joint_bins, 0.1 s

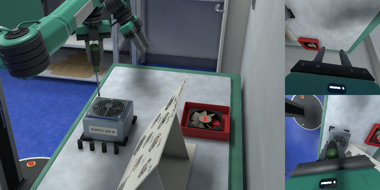R joints 98 33 -85 121 -81 94 -25, 450 -80 268, 1 1 -100, 92 40 1, 29. L joints 93 51 -97 128 54 -76 79, 563 184 202, 57 -5 -82, 8 100 0, 50. Torso joints 677. Base. Camera 859 -1146 795, -19 84 -52, 98 22 0

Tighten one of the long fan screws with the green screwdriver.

127 128 129 128 128 130 86 0 128 128 128 128 128 128 128 117 128 128 128 128
